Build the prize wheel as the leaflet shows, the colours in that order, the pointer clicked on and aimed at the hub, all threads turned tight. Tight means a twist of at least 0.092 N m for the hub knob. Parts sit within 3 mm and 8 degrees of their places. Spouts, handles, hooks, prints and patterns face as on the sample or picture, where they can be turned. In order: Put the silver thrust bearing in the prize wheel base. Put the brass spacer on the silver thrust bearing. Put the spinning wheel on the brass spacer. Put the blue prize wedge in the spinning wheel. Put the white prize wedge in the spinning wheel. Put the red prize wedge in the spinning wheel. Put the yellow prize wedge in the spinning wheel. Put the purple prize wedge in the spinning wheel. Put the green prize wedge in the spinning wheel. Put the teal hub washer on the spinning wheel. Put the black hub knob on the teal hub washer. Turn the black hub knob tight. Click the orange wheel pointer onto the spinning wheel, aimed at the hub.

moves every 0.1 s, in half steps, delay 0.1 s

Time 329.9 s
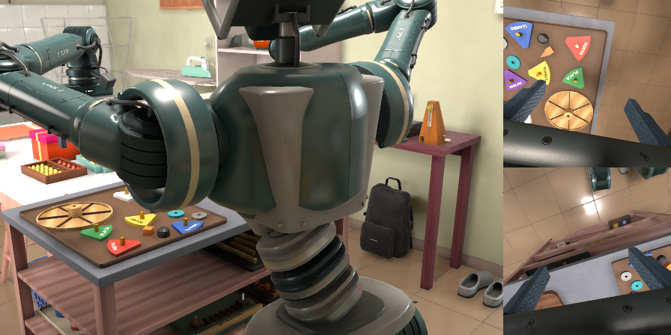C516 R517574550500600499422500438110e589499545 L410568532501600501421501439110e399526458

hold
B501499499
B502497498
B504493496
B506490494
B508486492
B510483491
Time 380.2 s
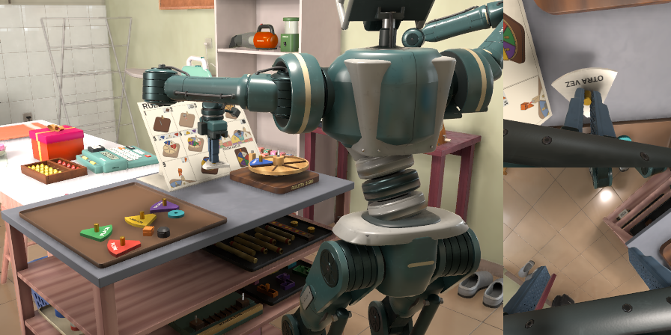C516 R618574641500600499403500474110e682499608 L476607638500600499553500415010e447542570

L590480594502442500500
L592484594502444500500
L594492592502444500500
L596498588502444500500
L596504582502444500500
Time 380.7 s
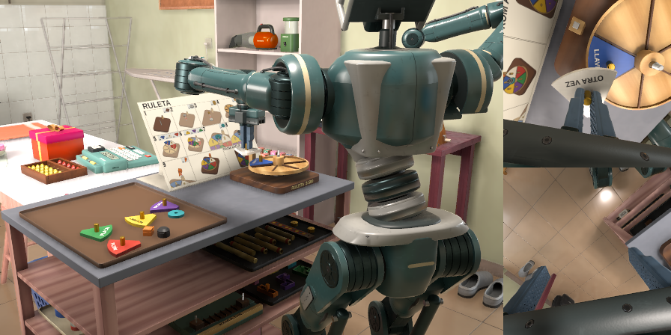C516 R618574641500600500403500474110e682499607 L501604663500600499588500453010e465540598

L587516566502452500500
L571528546502462500500
L543532527502476500500
L520526512502488500500
L504518504
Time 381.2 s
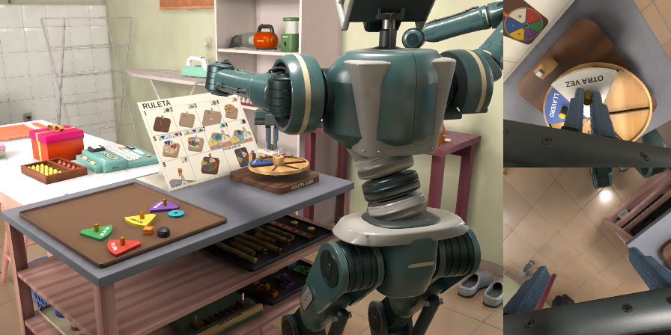C516 R618574641500600499403500474110e682499607 L517610674500600500598500482010e480544609

L500508500
hold
hold
hold
L500502496498500498500
L502506494498502494500
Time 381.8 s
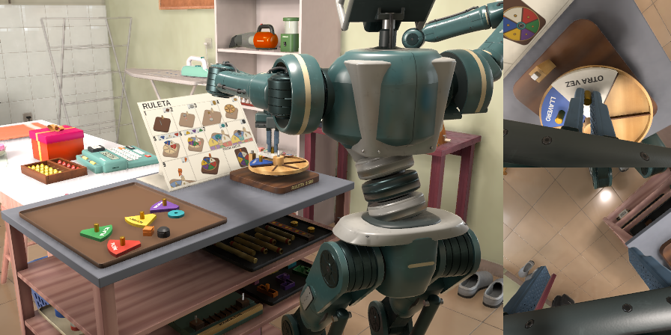C516 R618574641500600499403500474110e682499607 L518611674500600500598500482010e480545609

L502506494500502494500
L502506494
L502506496500500498500
L502508498
L500508500
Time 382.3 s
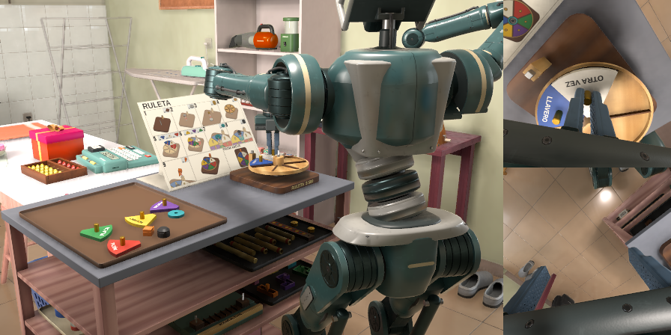C516 R618574641500600499403500474110e682499607 L518613672504600500598496481010e478546608

L500508500
L500508500
L500506500
hold
hold
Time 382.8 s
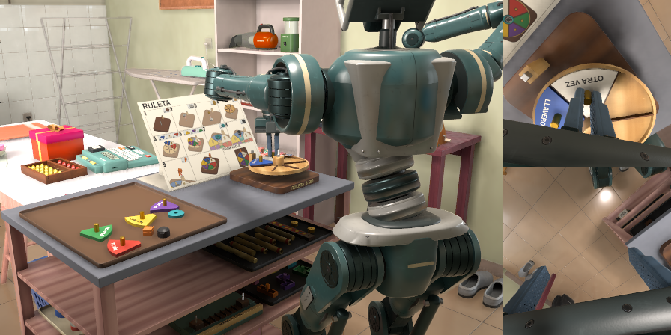C516 R618574641500600499403500474110e682499607 L518615672504600500598496481010e478547609

hold
L500500500500500500517
hold
hold
hold
hold
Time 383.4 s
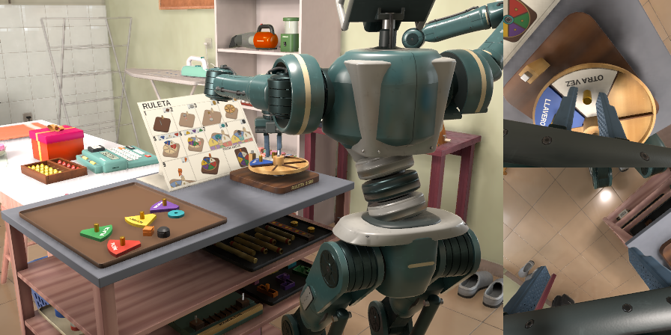C516 R618574641500600499403500474110e682499607 L518615672504600500598496481027e478547609

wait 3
L500496500
L500488500
L498472498
L492456490
L481450470
L463456443e441466453
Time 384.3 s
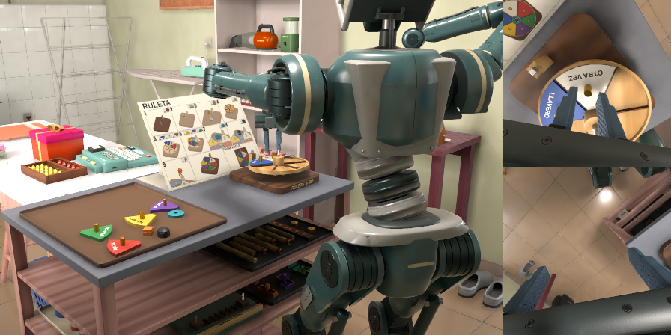C516 R618574641500600499403500474110e682499607 L517609672504600500598496481027e477544608

L446468417
L434480399
L428494388
L426502386498500502500
L426508386
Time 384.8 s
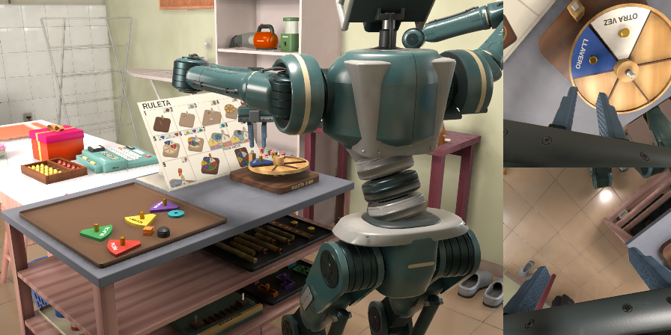C516 R618574641500600499403499474110e682500607 L501602646503600501598497481027e453539582

L424514386
L426516384
L426518386
L426520386
L426520386
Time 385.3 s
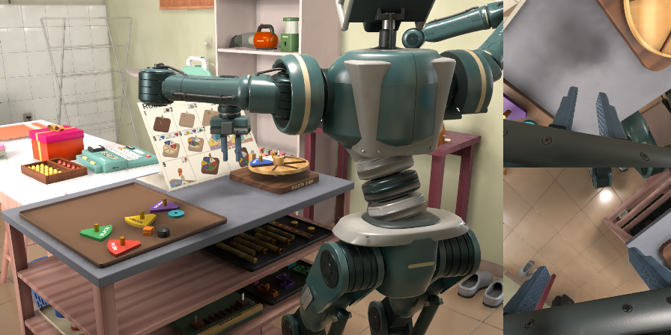C516 R618574641500600499403499474110e682500607 L481606616502600500598498481027e442544547

L426520386
L426520386500500502500
L426520388
L426520388
L426520388e562514385
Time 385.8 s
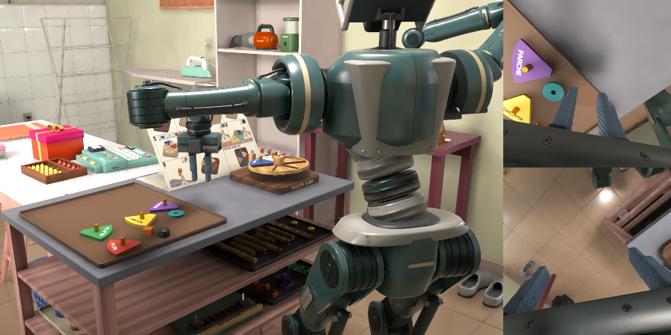C516 R618574641500600499403499474110e682500607 L460611586502600501598498481027e450547508

L424520386498500502500e568514395
L426520386e570508409
L426520386e568500423
L424518386e561496439
L426518390e553500453
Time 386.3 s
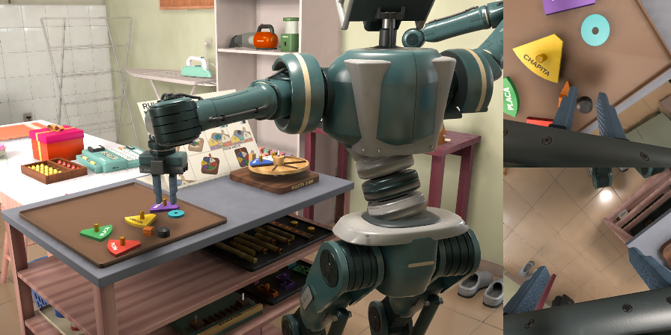C516 R618574641500600499403500474110e682499608 L440617556501600500598499481027e468549485

L430518397498500502500e543500465
L438516409e530500477
L453514429
L475510459
L488506484
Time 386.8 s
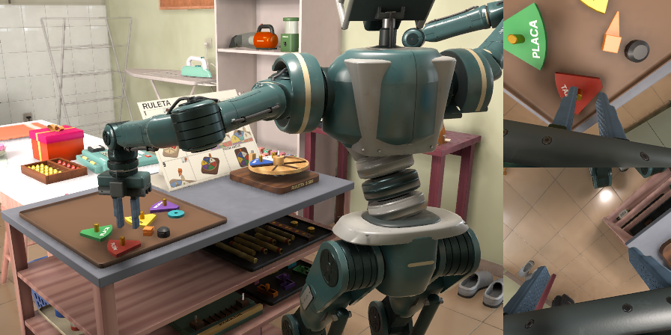C516 R618574641500600499403500474110e682499608 L425621533501600500598499481027e475549479

L496502494500500502500
hold
hold
L500500502
hold
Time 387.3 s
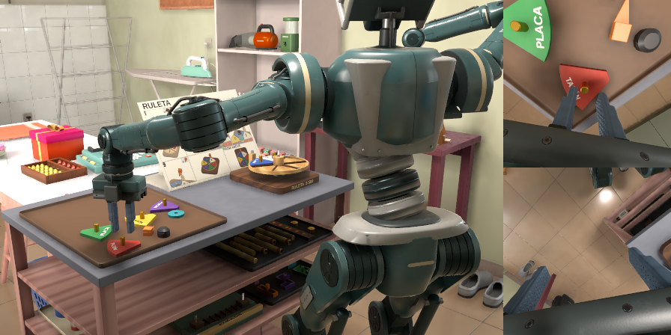C516 R618574641500600499403500474110e682499608 L423621531500600500598500481027e476549479

L500502502
L498510502
L496520500
L496528500
L496530502
L496524502e496512504
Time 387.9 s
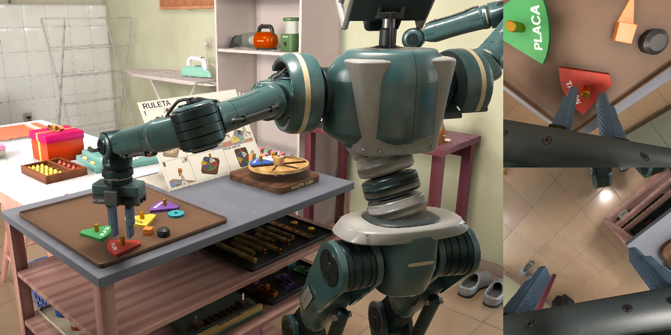C516 R618574641500600499403500474110e682499608 L423626531500600500598500481027e474550480

L498514500
L500506498
hold
hold
L500500500500500500473
hold
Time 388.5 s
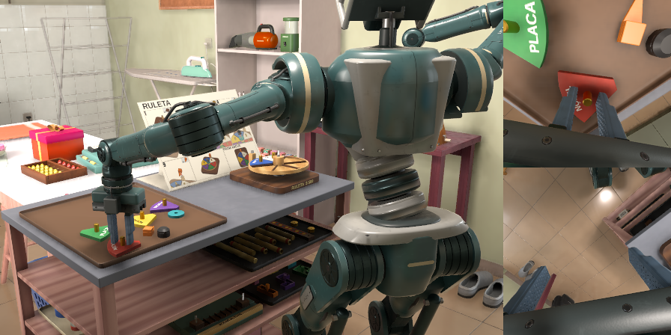C516 R618574641500600499403500474110e682499608 L422629531500600500598500481026e474551480

hold
hold
hold
hold
L500496500
L500488500
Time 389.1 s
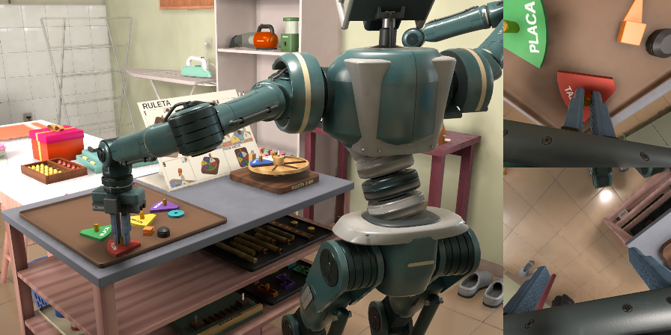C516 R618574641500600499403500474110e682499608 L422629531500600500598500481010e474551480

L504474504500502500500
L510462512500506500500
L525458531500518500500
L545462557500534500500e494492504
L562468583500548498500e484498510
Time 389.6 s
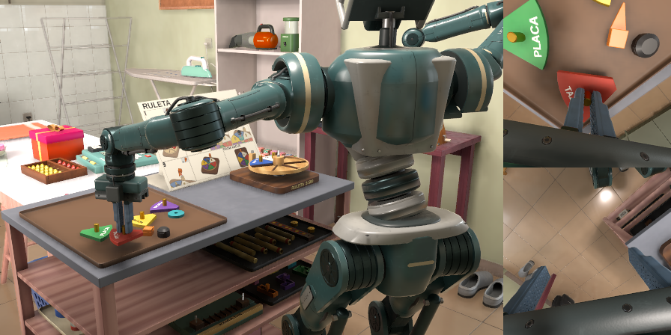C516 R618574641500600499403500474110e682499608 L426620536499600500596501472010e474548480

L576472598500556498500e467498525
L582472604500560498500e457494533
L586474608500562498500e445496547
L586476608500562498500e435498567
L584478606502562500500e432496581
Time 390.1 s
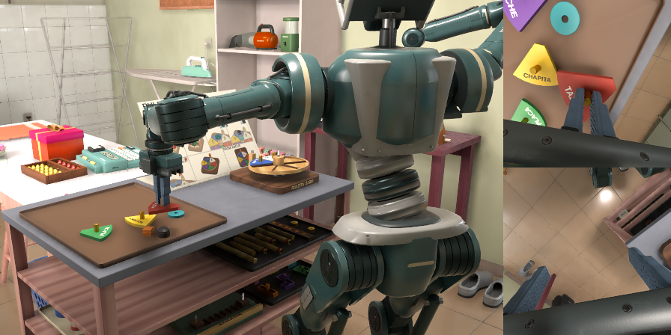C516 R618575641500600499403500474110e682499608 L448613562500600500568500426010e461547492

L584478606502562500500e430496599
L584478606500562498500e430496617
L582478606500560498500
L586478610500562498500
L584478608502562498500
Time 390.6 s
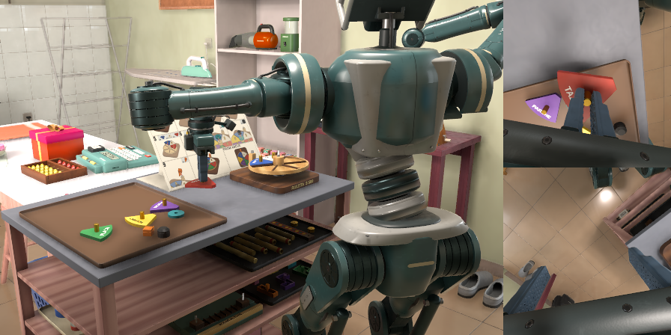C516 R618574641500600499403500474110e682499608 L470607591500600500516500401010e444546525

L584478608502562500500
L584478608500562500500e499480656
L584480608500562500500e519476658
L584482608502562498500e535478647
L584482608502562498500
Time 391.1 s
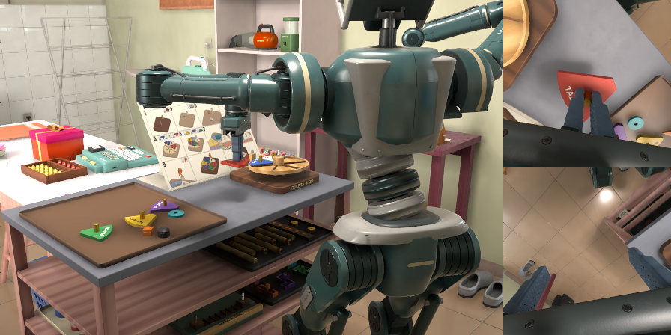C516 R618574641500600499403500474110e682499608 L491601617499600499464499407010e444542559

L584484608500562500500
L586486608500562500500
L584492608502562500500
L584498608502562498500
L580508604502560498500
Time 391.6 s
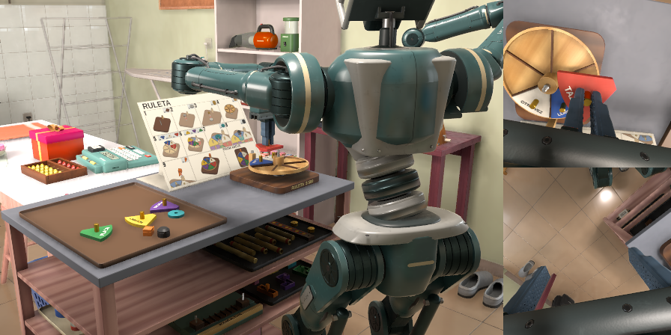C516 R618574641500600499403500474110e682499608 L514597646500600499419499442010e461539593

L574520598502556500500
L558538579502544500500
L539556553502530500500
L519558528502516500500
L504540512
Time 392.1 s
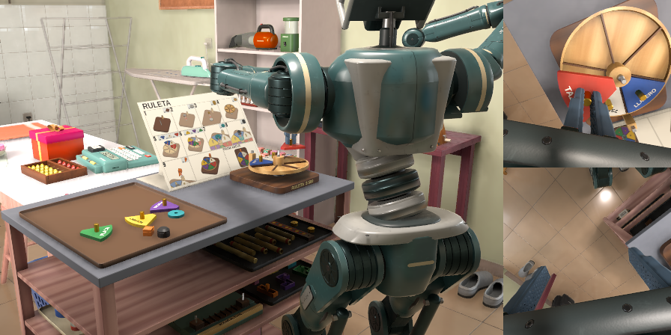C516 R618574641500600499403500474110e682499608 L533606668500600499401500485010e484546612

L498520502
L498508500
hold
hold
hold
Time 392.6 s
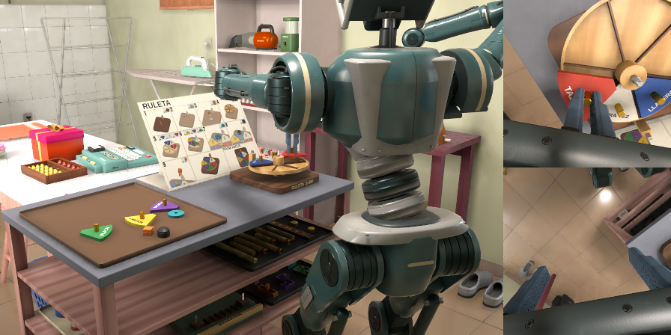C516 R618574641500600499403500474110e682499608 L533610669500600500401500485010e485547612

L496504496498500498500
L494508494498500496500
L496510494498500496500
L498508496498500496500
L498508498
L498508500
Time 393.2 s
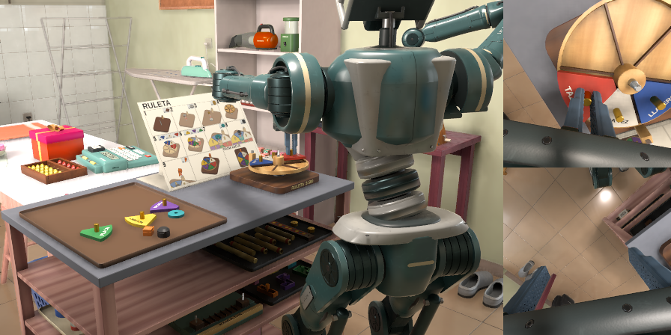C516 R618574641500600499403500474110e682499608 L533612668503600499401503485010e483549611

L498508500
L500508500
L500508500
L502506500
hold
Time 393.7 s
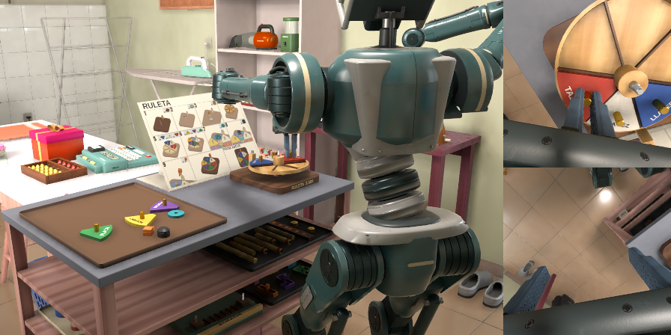C516 R618574641500600499403500474110e682499608 L532614668503600498401503485010e483550611

L500500500
hold
L500500500
L500500500500500500517
hold
hold
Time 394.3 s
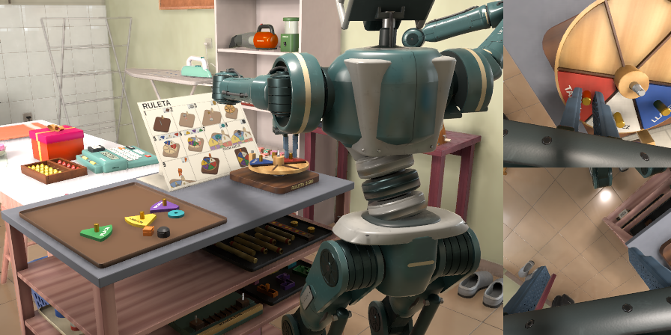C516 R618574641500600499403500474110e682499608 L532615668503600498401503485021e483550611

hold
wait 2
L500498500
L500490500
L500480500
L494464496
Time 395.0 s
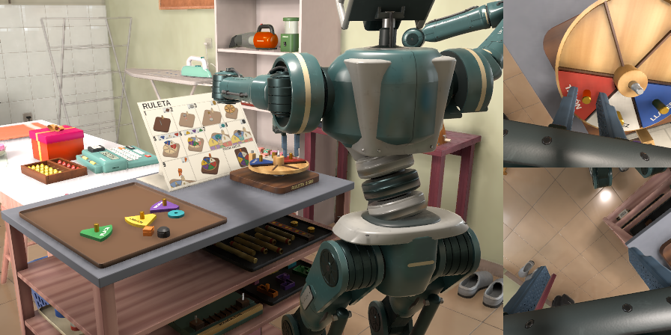C516 R618574641500600499403500474110e682499608 L532613668503600499401503485027e483549611

L484452486500496500500e478468490
L461450465500492500500
L439460443500488502500
L418476424500482502500
L406490412500480500500
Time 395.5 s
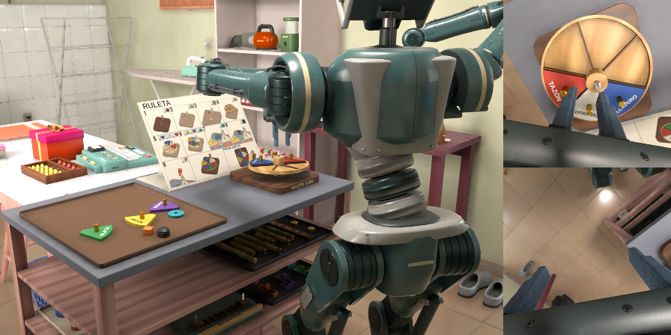C516 R618574641500600499403499474110e682499608 L520602657502600500403502476027e468542601

L402504408498480500500
L400512406498478500500
L400518404498478500500
L398520404498478502500
L400522406498480502500
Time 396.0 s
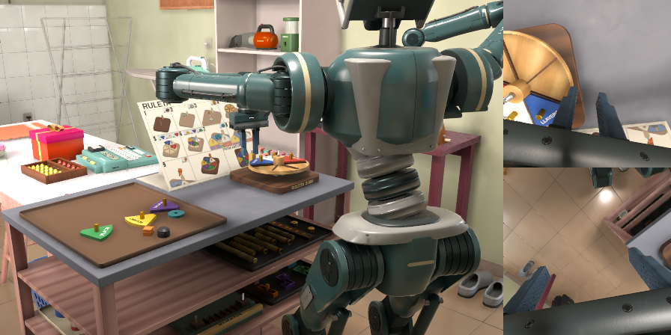C516 R618574641500600499403499474110e682499608 L495604635503600500408502460027e450543578

L400524406498480502500
L400524408500478502500
L400526408500478500500
L400526406498480500500
L402526408498480502500
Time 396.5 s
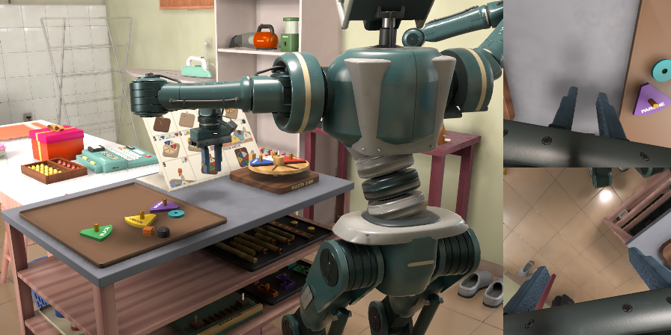C516 R618574641500600499403499474110e682499608 L468611610502600500418502442027e442546542

L398524408500478502500
L398524406500478502500e528502397
Re500508498 L400524408498480502500e530506411
L402524410498480502500e534502427
L414520420500482502500e527496447
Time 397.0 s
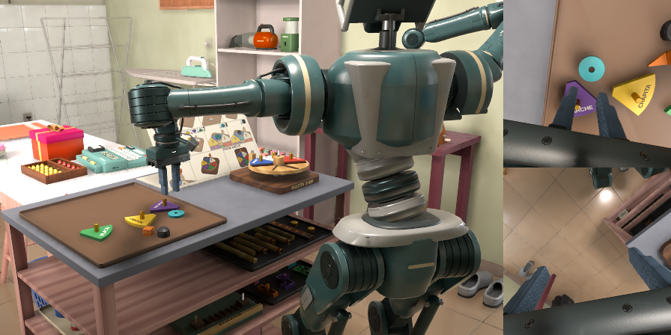C516 R618574641500600499403500474110e682500607 L441617585501600500431501428027e448546513

L427520430500484502500e519496460
L451514453498488502500e510498478
L475510475e502500492
L490506492500498500500e500500498
Le500500498
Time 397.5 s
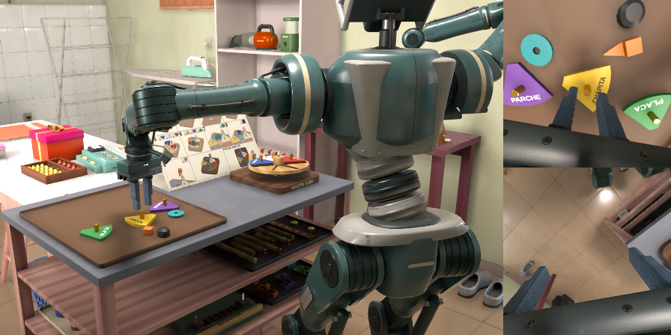C516 R618574641500600499403500474110e682500607 L427622572500600500439500421027e452545504

hold
hold
L498510502
L498520502
L498528502
L498528500
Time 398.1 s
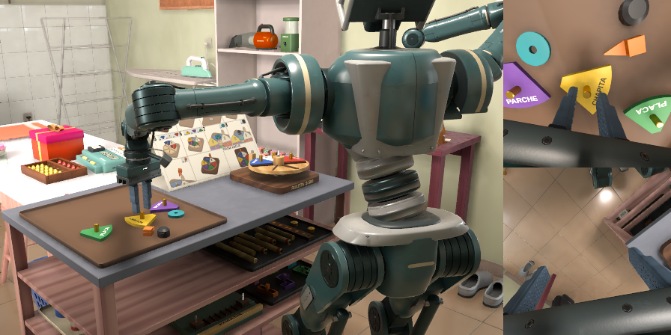C516 R618574641500600499403500474110e682500608 L426625572500600500439500421027e452545505

L500520500
L500514500
hold
hold
hold
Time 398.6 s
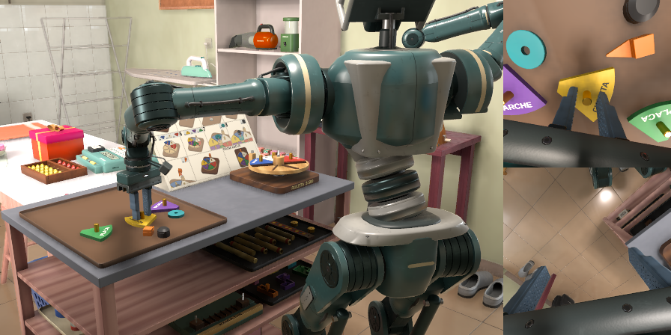C516 R618574641500600499403500474110e682500607 L426629572500600500439500421027e451545507

L500500500500500500473
hold
hold
hold
hold
hold
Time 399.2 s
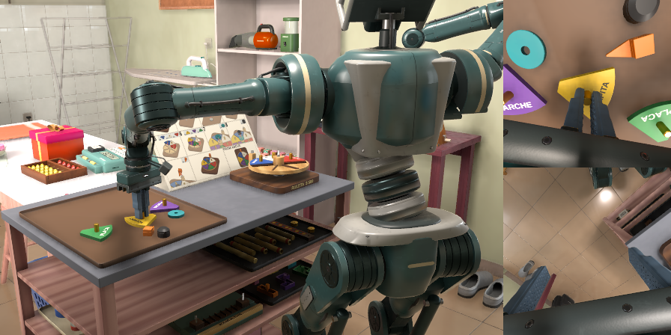C516 R618574641500600499403500474110e682500607 L426629572500600500439500421010e451545507

L500496500
L500488500
L504476504
L512464512
L531460529500502500500
L555464551
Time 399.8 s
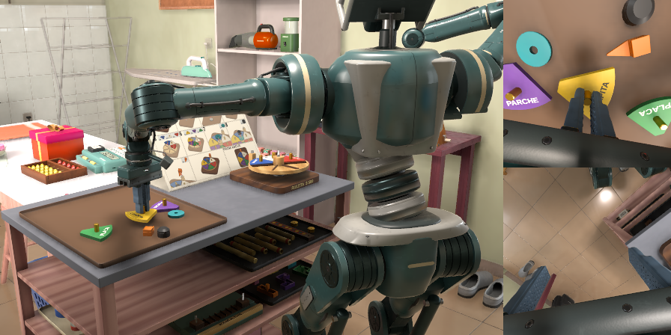C516 R618574641500600499403500474110e682500608 L427624573500600500439500421010e452545506

L577468570500504500500
L590472582500504500500
L598476588500504500500
L598480588500504500500
L598482590500504498500
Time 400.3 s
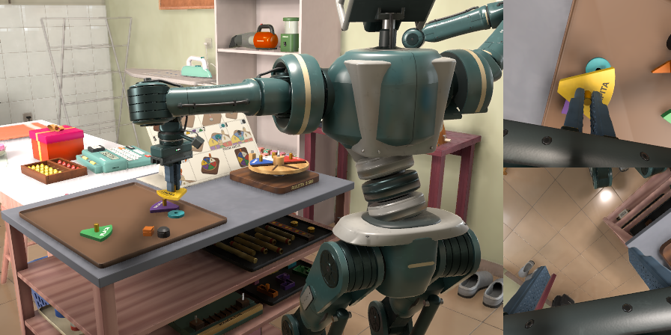C516 R618574641500600499403500474110e682500608 L448615591499600500437499423010e446545518

L598484590502504498500e480500612
L598486588e487494620
L598486590502504500500e497492628
L596488588500504500500e511496628
L598488590500504500500e523498631
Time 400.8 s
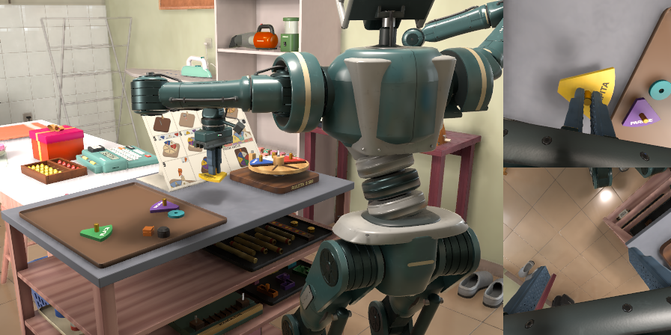C516 R618575641500600499403500474110e682499608 L477611618500600500434500425010e443545555

L598494590500504500500e533498629
L598498588e545498623
L592502584502504500500e554500611
L582504576502504500500e554502595
L561506555
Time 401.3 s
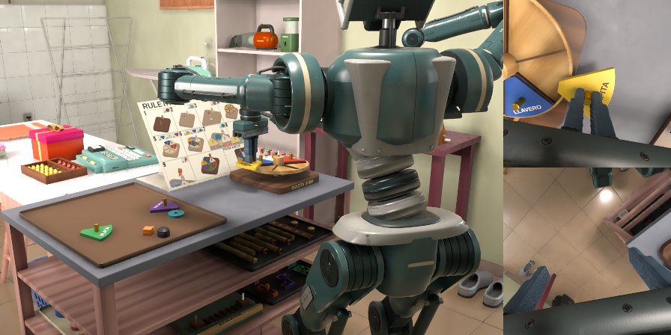C516 R618574641500600499403500474110e682499608 L501610639499600500432499427010e453545582

L535506533500502498500
L514506512
L504504504
L502500502502500500500
L500500500
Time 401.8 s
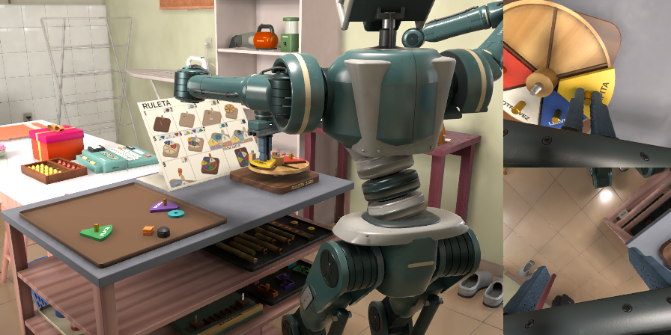C516 R618574641500600499403500474110e682499608 L510611647500600499431500428010e460546592

hold
L500502500
L502504504498500500500
L504506508496500498500
L502506506
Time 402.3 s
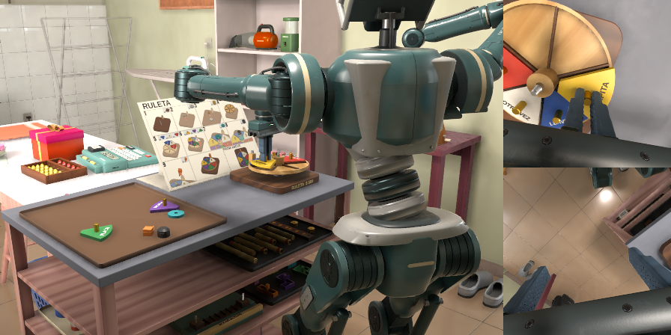C516 R618574641500600499403500474110e682499608 L511612648500600499431500428010e460546593

L500506504
L500506502
L500508500
L500508500
L500508500
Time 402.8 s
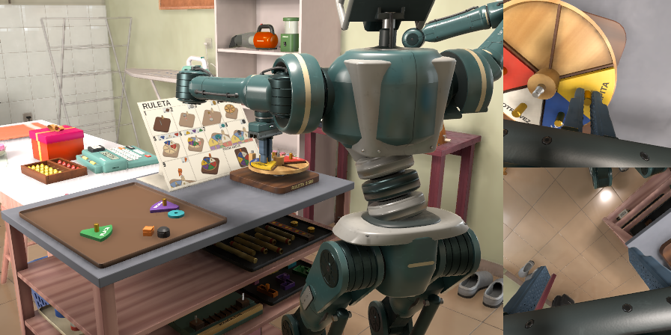C516 R618574641500600499403500474110e682499608 L511614648501600499431500428010e461547593

L500508500
L502506498
hold
L500500500
hold
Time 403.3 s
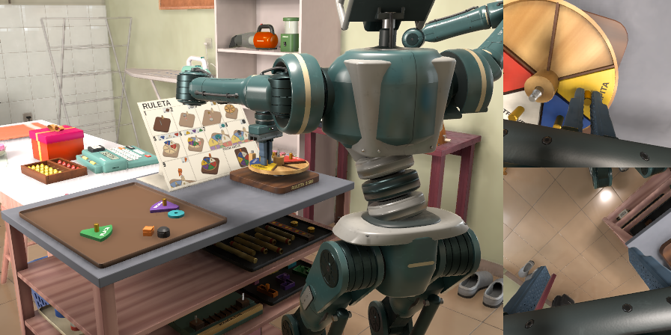C516 R618574641500600499403500474110e682499608 L511615648501600499431500428010e461548593

hold
hold
L500500500500500500517
hold
hold
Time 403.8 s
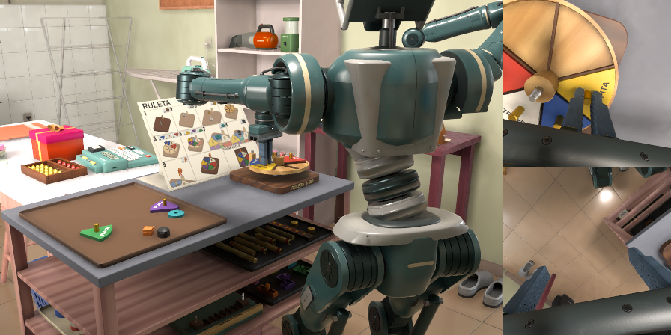C516 R618574641500600499403500474110e682499608 L511615648501600498431500428015e461548593

hold
hold
hold
L500494500
L500486500
L498476498
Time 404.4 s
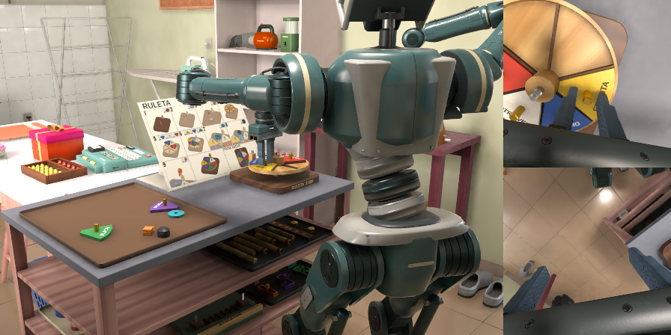C516 R618574641500600499403500474110e682499608 L511614648501600498431500428027e461548593

L492464494
L474464481
L449478465
L427496446
L409506434
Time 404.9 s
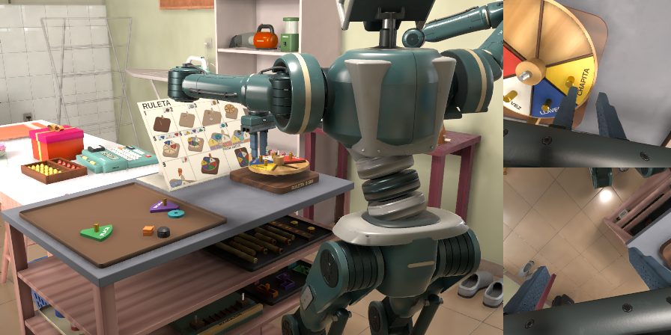C516 R618574641500600499403499474110e682499608 L501607641501600499431500428027e453544583

L403512430
L400518428
L401522428e468502395
L402524426500500502500e476498393
L400524426
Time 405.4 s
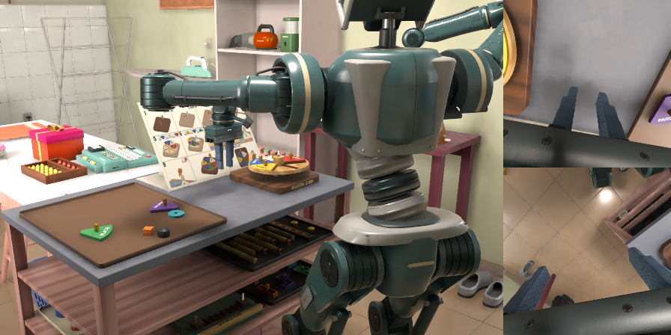C516 R618574641500600499403499474110e682499608 L476611624501600499431500428027e444546560

L400524428
L400524428500500500500
L400524428
L405522432
L417520442
